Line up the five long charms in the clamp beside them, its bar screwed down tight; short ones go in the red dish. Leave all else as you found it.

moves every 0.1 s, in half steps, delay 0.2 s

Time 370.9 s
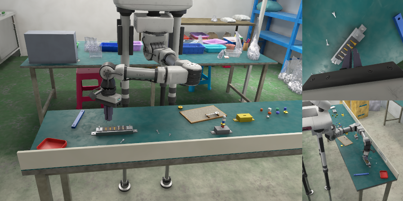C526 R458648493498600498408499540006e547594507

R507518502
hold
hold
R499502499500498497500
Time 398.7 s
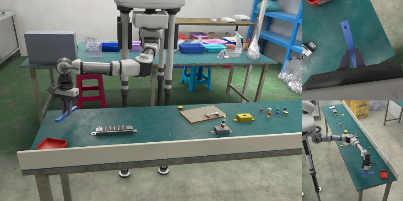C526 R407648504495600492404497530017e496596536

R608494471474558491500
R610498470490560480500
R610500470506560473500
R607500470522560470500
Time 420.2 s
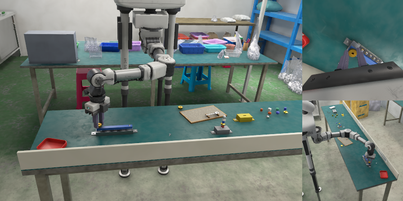C526 R446653487499600501561499579024e520596538

R503500497494624500500
R503500497494624500500
R503500497497624500500
R501500499497624500500
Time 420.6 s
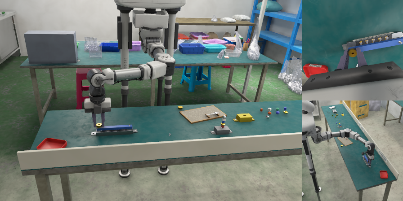C526 R447653487500600501600500507024e520595538

R501500499497622500500
R501500499499598499500
R501500499499552499500
hold
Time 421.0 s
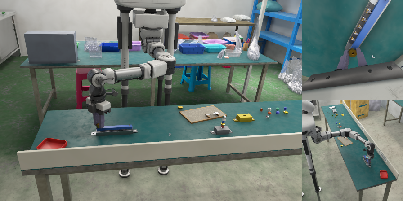C526 R447653487500600500572500430024e520594538

hold
R500500500497500500510
hold
hold
hold
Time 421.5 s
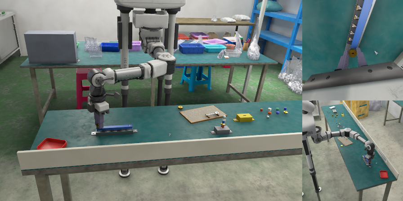C526 R447653487500600500562500421024e521593538

R499500499500492500500
R499500499500454500500e497508500
R500500500501410501500
R500500500501384501500
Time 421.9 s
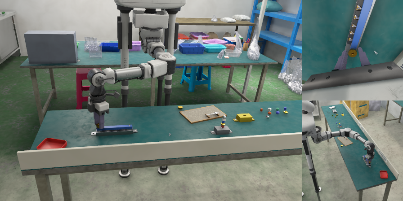C526 R447653487500600499563500422034e521593538

R501500499501376501500
R500500500501376501500
R500500500501376501500
R500500500501376501500e501510501
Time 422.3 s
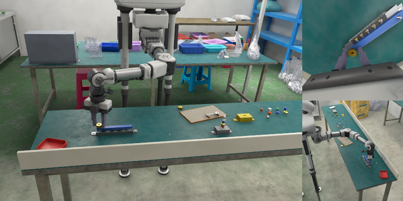C526 R447653486500600500598500482034e520594538

R500500500500376500500
R500500500501378501500
R500500500500378503500
R501500501500376503500
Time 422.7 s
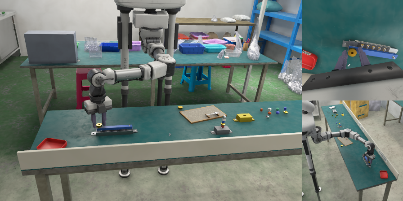C526 R447653486500600500578500562034e520596538

R500500500501376501500e497512500
R500500500501378501500
R500500500501378501500
R500500500500376500500
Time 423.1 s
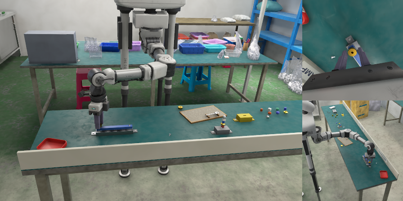C526 R447653486500600500505500600034e521597538

R500500500501376501500
R499500501501376501500
R500500500501376501500e499514501
R500500500500378500500
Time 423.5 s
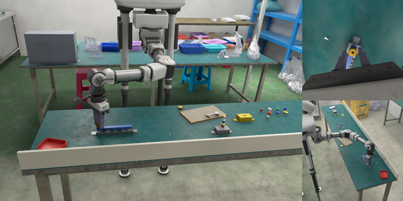C526 R447653487500600500428500569034e520598538

R500500500500378500500
R500500500499376501500
R500500500500376503500
R501500499501376501500
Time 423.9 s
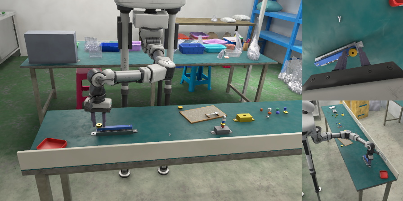C526 R447653487500600500400500492034e520600538

R500500500501378501500e496516501
R500500500501378501500
R500502500501376501480
R500500500501376501500
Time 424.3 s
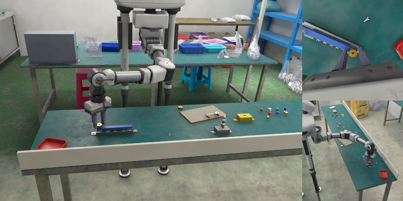C526 R447653486500600500441500419034e519602538

R500500500500384500500
R500500500500424500500
R500500500500476500500
R500500500500542500500
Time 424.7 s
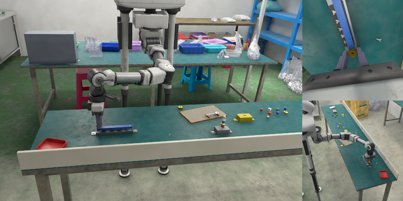C526 R447653487500600500520500402025e519605538

R500500500499592499500
R500500500499618499500e501492499
R500500500499622499500
R500500500499624499500
